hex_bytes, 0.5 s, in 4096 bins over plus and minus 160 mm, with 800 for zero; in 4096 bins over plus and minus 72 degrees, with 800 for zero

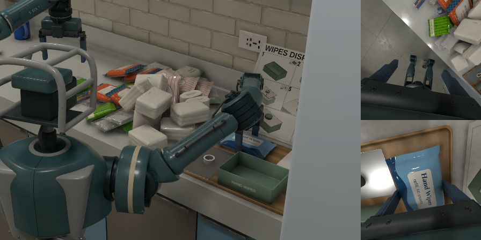R 234 918 1562, 1 100 0, 56 0 83, 102. L -343 660 1622, 0 100 0, 99 0 -13, 110. Base. Camera 943, 1 47 88, 100 -2 0

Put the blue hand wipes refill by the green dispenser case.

80280182B80080080047B800800800800800800000800800800
